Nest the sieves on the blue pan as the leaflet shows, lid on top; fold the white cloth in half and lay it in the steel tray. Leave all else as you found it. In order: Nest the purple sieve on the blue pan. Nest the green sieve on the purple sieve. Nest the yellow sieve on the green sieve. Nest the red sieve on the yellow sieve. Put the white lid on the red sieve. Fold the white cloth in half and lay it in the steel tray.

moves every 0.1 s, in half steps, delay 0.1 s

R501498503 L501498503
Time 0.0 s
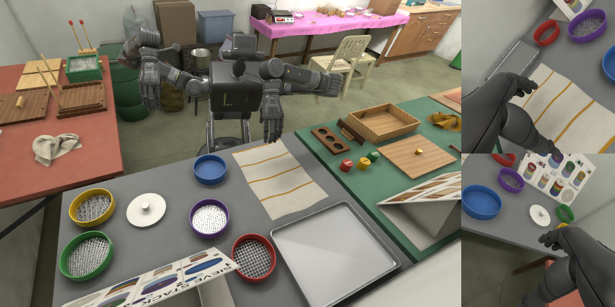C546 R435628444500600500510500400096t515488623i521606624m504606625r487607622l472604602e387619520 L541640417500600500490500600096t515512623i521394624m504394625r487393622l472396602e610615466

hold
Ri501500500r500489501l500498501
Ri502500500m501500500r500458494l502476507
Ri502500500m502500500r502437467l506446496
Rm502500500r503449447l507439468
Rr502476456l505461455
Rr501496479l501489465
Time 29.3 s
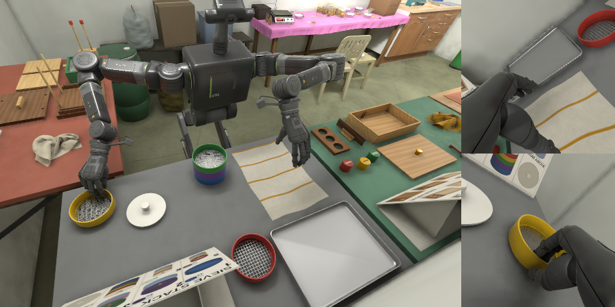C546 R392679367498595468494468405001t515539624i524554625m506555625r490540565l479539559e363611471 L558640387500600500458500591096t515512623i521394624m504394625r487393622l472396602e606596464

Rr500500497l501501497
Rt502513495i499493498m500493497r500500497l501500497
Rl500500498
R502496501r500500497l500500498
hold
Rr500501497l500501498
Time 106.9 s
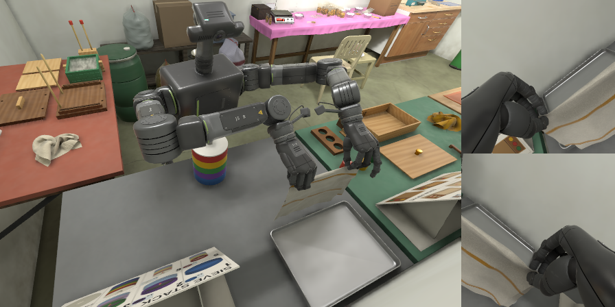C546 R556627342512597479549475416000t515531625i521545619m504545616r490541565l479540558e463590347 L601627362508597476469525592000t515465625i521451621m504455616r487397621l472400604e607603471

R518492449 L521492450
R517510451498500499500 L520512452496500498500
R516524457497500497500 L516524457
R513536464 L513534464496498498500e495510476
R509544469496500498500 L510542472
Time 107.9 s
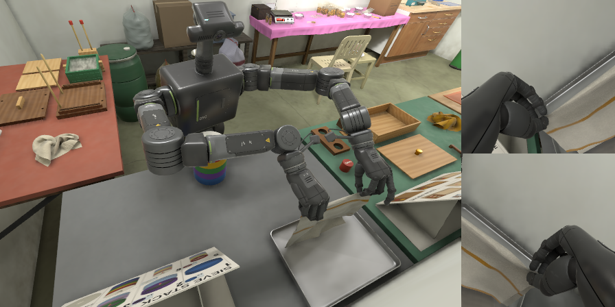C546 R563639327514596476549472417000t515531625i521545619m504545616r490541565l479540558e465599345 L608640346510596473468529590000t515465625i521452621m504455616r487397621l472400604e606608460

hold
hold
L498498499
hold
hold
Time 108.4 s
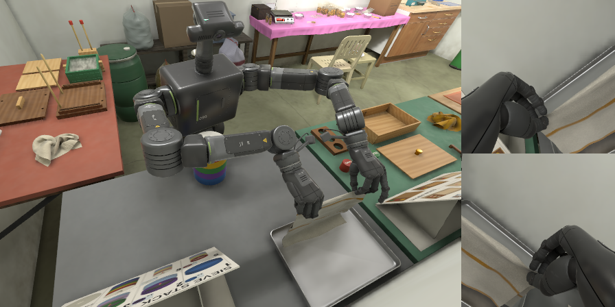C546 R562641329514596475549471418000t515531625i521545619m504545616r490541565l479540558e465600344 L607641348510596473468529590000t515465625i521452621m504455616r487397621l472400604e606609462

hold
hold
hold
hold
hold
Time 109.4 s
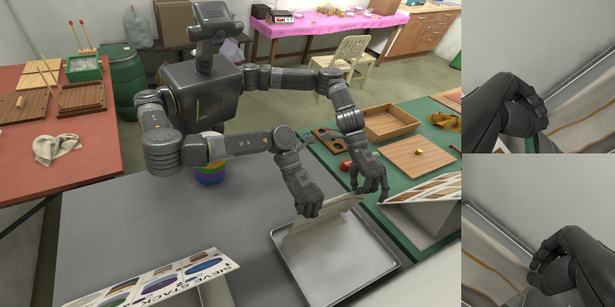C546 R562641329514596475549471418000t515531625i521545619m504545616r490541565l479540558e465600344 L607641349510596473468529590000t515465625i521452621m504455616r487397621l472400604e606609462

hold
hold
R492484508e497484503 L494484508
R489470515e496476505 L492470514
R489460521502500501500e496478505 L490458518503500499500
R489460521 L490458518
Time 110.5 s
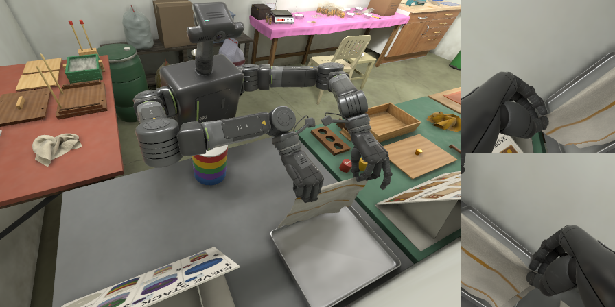C546 R559631335514596476549472417000t515531625i521545619m504545616r490541565l479540558e463593346 L605630353509596474469528591000t515465625i521452621m504455616r487397621l472400604e606605465

R501532492 L506526481e498512484
R504536485499500497500 L506534485e500518489
R507532479 L502534490498498499500
R507530475 L501532494
R507528475498498499500 L499532493498500499500
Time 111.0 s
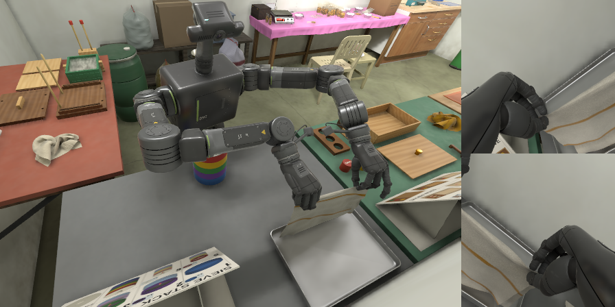C546 R561638333514596476549472417000t515531625i521545619m504545616r490541565l479540558e464597345 L607638349509596474468528591000t515465625i521452621m504455616r487397621l472400604e606607462

R509528473496500498500 L504530486496500498500
R509530473496500498500 L506532481
R509528473497500497500 L510530476496500498500
R507528473497500497500 L509528473496500498500
R508526471495500496500 L510526472494498498500
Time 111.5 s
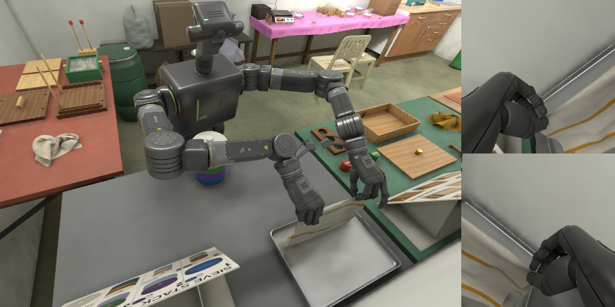C546 R564646326515595474549470418000t515531625i521545619m504545616r490541565l479540558e465603344 L609647345510595472468530590000t515465625i521452621m504455616r487397621l472400604e606611460

R507526473e511516500 L509524473
R509524473496500498500e508514501 L511524474496498498500
R508522477496500498500e508516501 L508522477
R504514486e506514501 L504512486496500498500
R498504495e500506500 L500502496
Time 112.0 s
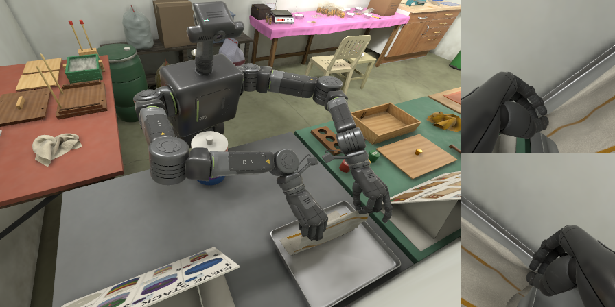C546 R567654318517594471548466419000t515531625i521545619m504545616r490541565l479540558e467607344 L612654338512594469467533589000t515465625i521452621m504455616r487397621l472400604e604616454

hold
hold
hold
hold
hold
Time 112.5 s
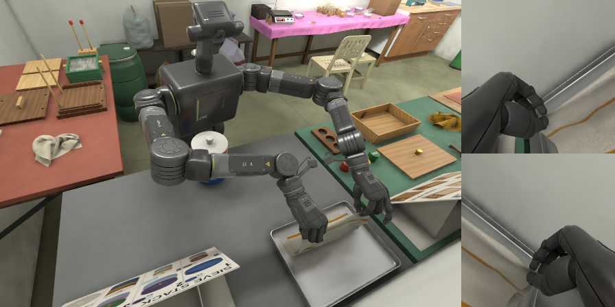C546 R567654318517594471548466419000t515531625i521545619m504545616r490541565l479540558e467608344 L612654337512594468468534588000t515465625i521452621m504455616r487397621l472400604e604616454

hold
hold
hold
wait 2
R503508488499500497500 L503510488498498499500
R508520475497500497500 L508522477496498498500
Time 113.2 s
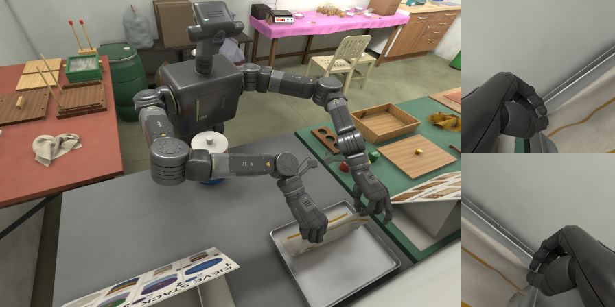C546 R567654318518594471548466419000t515531625i521545619m504545616r490541565l479540558e467608344 L612654337512594468468535588000t515465625i521452621m504455616r487397621l472400604e604616454

R510532465494500498500 L510530467496498498500
R511530463494498498500 L512528466494498498500
R511530463495498496500 L512530468494498498500
R512530466493500495500 L511530470494498498500
R512530466493500495500e518524508 L512530468493498497500e484518467
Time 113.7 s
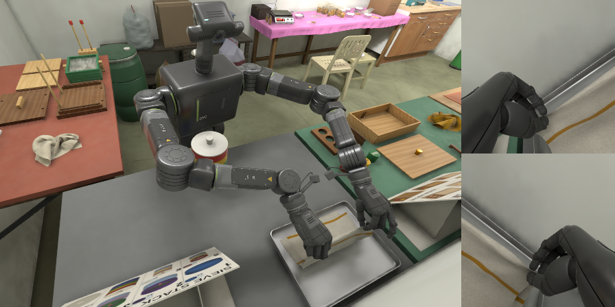C546 R571662308520592467548462421000t515531625i521545619m504545616r490541565l479540558e469614344 L616663329514592464467538586000t515465625i521452621m504455616r487397621l472400604e601621447

R512530466493500495500 L512530468493498495500
R510532465493500495500 L512532468493498495500
R512532468493500497500 L512530468493498497500
R512532466493500497500 L513532469493500497500
R512532468493500495500 L512530468493500497500
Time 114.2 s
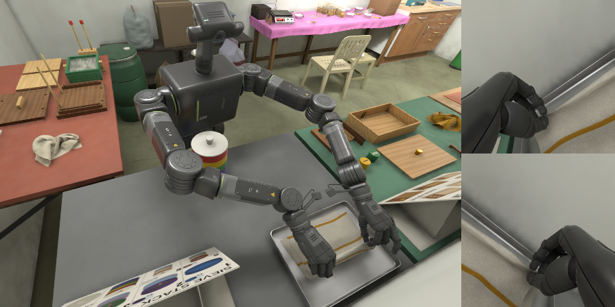C546 R575671299523590462546456423000t515531625i521545619m504545616r490541565l479540558e474621346 L620671320517590459466544583000t515465625i521452621m504455616r487397621l472400604e597627439

R509530469493500495500 L510530472493498497500
R507524473 L508524475494498498500
R504512485496498498500 L504514486
R500502496
L498496504498500499500
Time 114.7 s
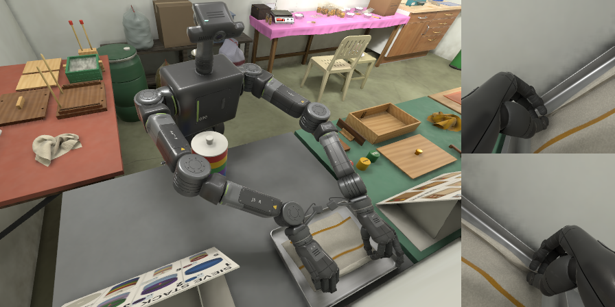C546 R578677293525587459546451425000t515531625i521545619m504545616r490541565l479540558e479627349 L622678313518588456467548581000t515465625i521452621m504455616r487397621l472400604e590632431

hold
L497498503
hold
hold
hold
Rt500497499i504525507m502521509r500500501l500500501 L497496503t500506499i499482504m499483509r500536501l500531505
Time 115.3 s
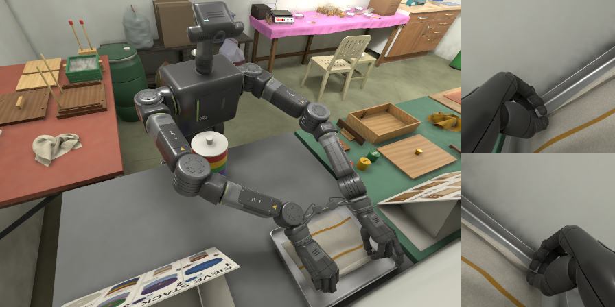C546 R577677293526587458546451426000t515531625i521545619m504545616r490541565l479540558e478627349 L622678313518587455467548581000t515465625i521452621m504455616r487397621l472400604e590633431

R497494501t500490499i504535507m500525509 L497494503t500514499i499474505m499478510r500529501l501526505
Rt500489500i503529505 Lt500516499i499474503m499477507r500522499l500517502
Rt500493501i500509501m502511502 Lt500509500i500489501m501486502r500504498l500503499
Ri499497500 Li501499499r500501499
Rt500499500 Li501503500
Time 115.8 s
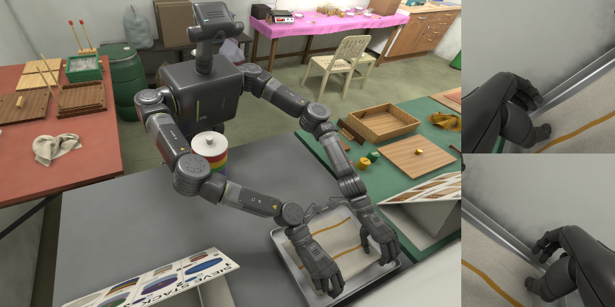C546 R577677293526587458546451426036t515522624i524577626m505570625r490541566l478540559e478627349 L622677313519587455467548581035t515478624i520425625m503431625r487427622l472424609e590632431

hold
R497494501i500499500 L497494501
R497482501 L497482501
R497466501e501478498 L497466503
R494452508502502501500 L493450510502500501500
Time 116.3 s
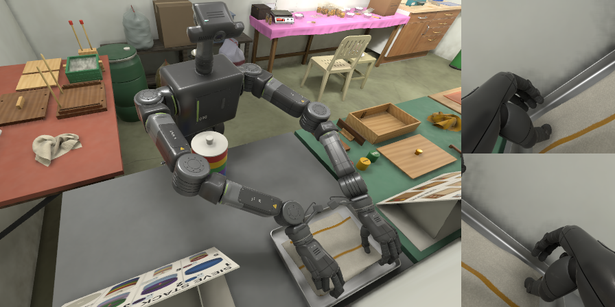C546 R578675293526587459546451426035t515522624i524572626m507572626r490541566l478540559e478627349 L622675313518588455467548581035t515478624i521428625m504428625r487428621l472426609e591632431

R487444520504502502500 L490444524504502502500
R476446546509502504500 L483446549509504504500
R466452568512500507500e465454481 L477452573514506504500e544454565
R459458585516500509500e466454483 L471458588517506505500
R456464592518502510500e471460487 L468466595518508508500
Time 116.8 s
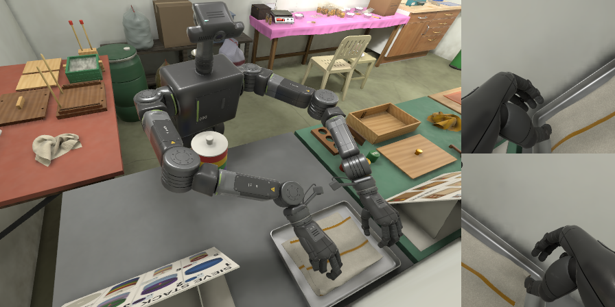C546 R572663303522591464547458422035t515522624i524572626m507572626r490541566l478540559e472617345 L619663324516591461468542585035t515478624i521428625m504428625r487428621l472426609e598623441

R454472591519502510500e475466492 L469472593520508509500
R459476587517502512500 L470476590519508506500
R465480572516502509500 L473480573517506505500
R473486554512502507500 L478486556513506506500
R484494528 L487490529507504503500
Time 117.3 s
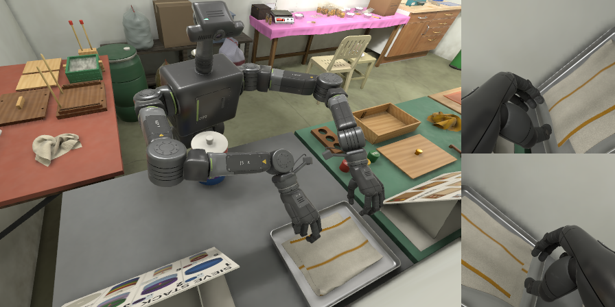C546 R562657325514596477548473417035t515522624i524572626m507572626r490541566l478540559e465608343 L612657346509596474471527592035t515478624i521428625m504428625r487428621l472426609e606614459

R493496510
hold
R497498501 L497498501
hold
R499504497 L501504498500504500500
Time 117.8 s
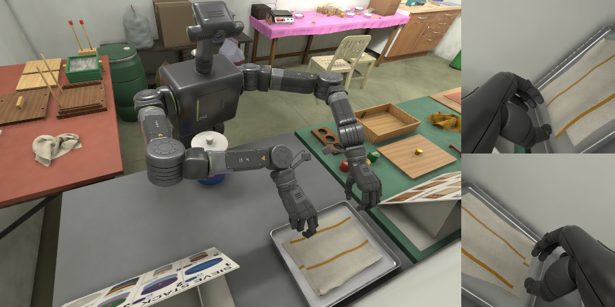C546 R561657327513597478548475416035t515522624i524572626m507572626r490541566l478540559e465607343 L611657349507597476472525593035t515478624i521428625m504428625r487428621l472426609e607614462

R502514490502498501500 L508514491502510501500
R508526482 L514528482502516501500
R508532477504500502500 L518534479502522501500
R508536477e512518503 L519536480503524499500
R508538475502500501500e512518503 L519536480503524499500
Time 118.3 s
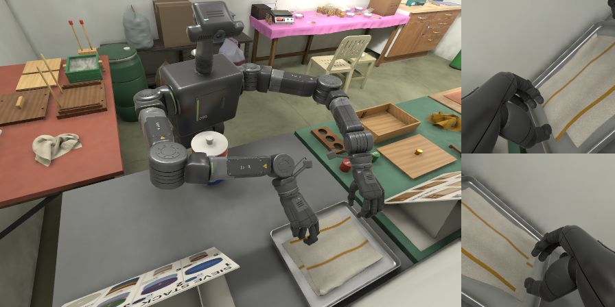C546 R563663323512597480549477416035t515522624i524572626m507572626r490541566l478540559e466610343 L615663345504597477484523596035t515478624i521428625m504428625r487427621l472426609e606617459

R508542477502498501500 L517542481500520500500
R505550483 L513550484500518500500
R503546488 L509548489501512498500
R500536496 L502536496501506498500
R498524499 L498522499
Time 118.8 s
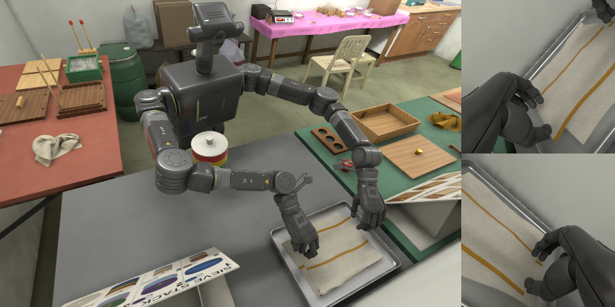C546 R565675318511598482550479416035t515522624i524572626m507572626r490541566l478540559e469617343 L619675341500598478499522598035t515478624i521428625m504428625r487427621l472426609e603626451

R497518501 L497518501500500500500e496506490
R497514501 L497512501
hold
hold
hold
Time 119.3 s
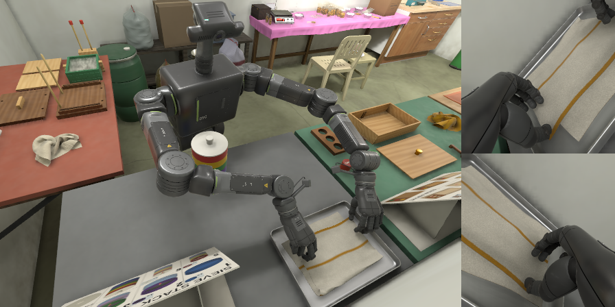C546 R565678319511598481550478416035t515522624i524572626m507572626r490541566l478540559e469620344 L619679341500598478499522598035t515478624i521428625m504428625r487427621l472426609e603628451

hold
R497502501 L497502501
R497506501 L497506501
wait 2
Rt499499501 L498506499t500502501
hold
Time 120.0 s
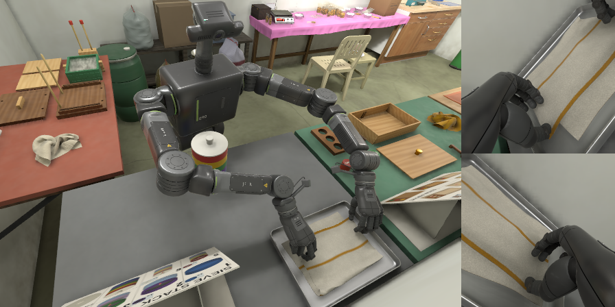C546 R565679319511598481550478416034t515523624i524572626m507572626r490541566l478540559e469620344 L619679341500598478499522598034t515477624i521428625m504428625r487428621l472426609e603628450

hold
Rt500498501 L495506502t500503501
L491504505
L486504512
Rt500497501 L482504516t501505501
Rt500497500 L477504518
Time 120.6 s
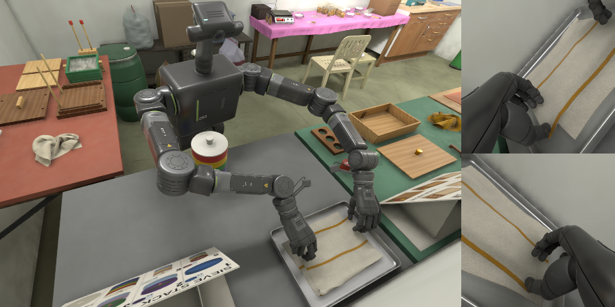C546 R565678319511598482550479416034t515523625i524572626m507572626r490541566l478540559e469620344 L617679343500598478499522598033t514476624i521428625m504428625r487428621l472426609e603627452

L472504519
L473504517t502506500
R496506498500500500500 L475504513
L481504509t502506500
Rt500497500 L487504505
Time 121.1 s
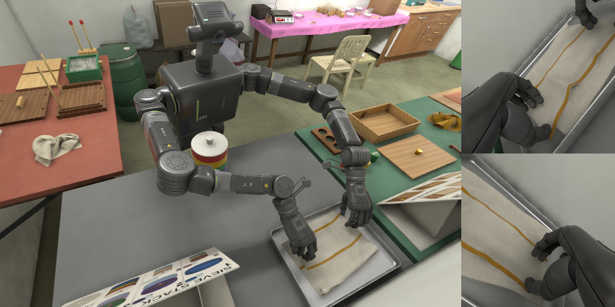C546 R565679319511598482550479416035t515522624i524572626m507572626r490541566l478540559e469620344 L612679346500598478499522598035t515478624i521428625m504428625r487428621l472426609e605626457

Rt500497500 L492504503
hold
Lt502504501
R497504501
Lt502503501
L496500500
Rt500497501 L496494500
L492486499
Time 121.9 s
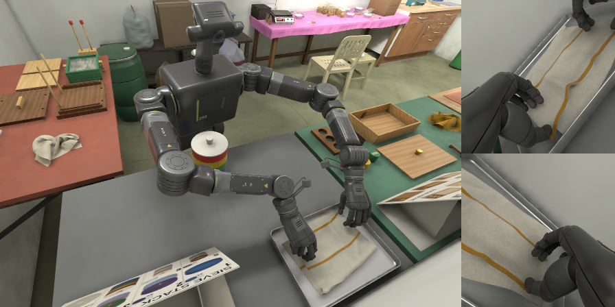C546 R565679319511598482550479416035t515522624i524572626m507572626r490541566l478540559e469620344 L611678347500598479499521598037t516480625i521428625m504428625r487428621l472426609e605626457

L486480496
L475480492t499498500
L460488487e497486488
L454498487t499497499e496488483
L457506488
